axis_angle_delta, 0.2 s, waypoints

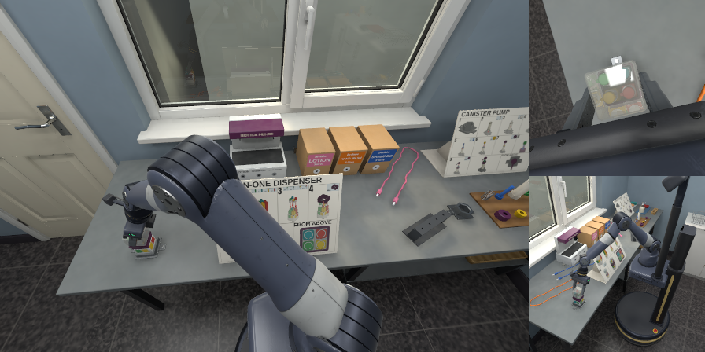R 384 528 120, 1 45 -90, 100 -2 0, 58. Base. Head -6 49. Camera 19 147 774, 66 -7 -75, -10 -99 0

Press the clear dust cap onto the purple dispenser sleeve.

position: 0.0 0.3 -0.4; rotation: -1.00 0.04 0.00 3.6; gripper: 4.9
base: 0.0 -0.1 0.0
head: -0.1 0.0
